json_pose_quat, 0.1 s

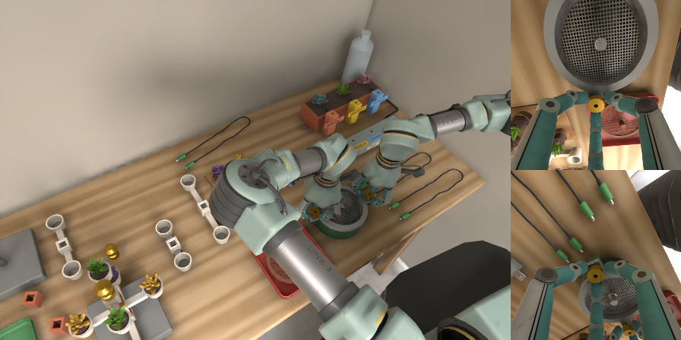R 461 -80 76, 0 0 -100, -51 86 0, 29, tips 0 -22 146, 19 12 146, -19 12 147. L 471 87 77, 0 0 -100, -85 -52 0, 28, tips 0 23 146, 19 -11 146, -18 -11 147. Base. Camera 94 461 918, 54 -27 -80, -41 -91 3
{"right": {"position": [0.461, -0.080, 0.076], "rotation": [0.001, -0.264, 0.964, 0.000], "gripper": 0.029, "thumb": [0.000, -0.022, 0.146], "index": [0.019, 0.012, 0.146], "middle": [-0.019, 0.012, 0.147]}, "left": {"position": [0.471, 0.087, 0.077], "rotation": [0.001, -0.872, 0.490, 0.001], "gripper": 0.028, "thumb": [0.000, 0.023, 0.146], "index": [0.019, -0.011, 0.146], "middle": [-0.018, -0.011, 0.147]}, "base": [0.000, 0.000, 0.000]}

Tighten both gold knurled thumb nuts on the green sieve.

{"right": {"position": [0.461, -0.080, 0.077], "rotation": [0.000, -0.527, 0.850, 0.000], "gripper": 0.030, "index": [0.020, 0.012, 0.146], "middle": [-0.020, 0.012, 0.147]}, "left": {"rotation": [0.000, -0.976, 0.218, -0.003], "gripper": 0.030, "thumb": [0.000, 0.022, 0.146], "middle": [-0.020, -0.012, 0.147]}}
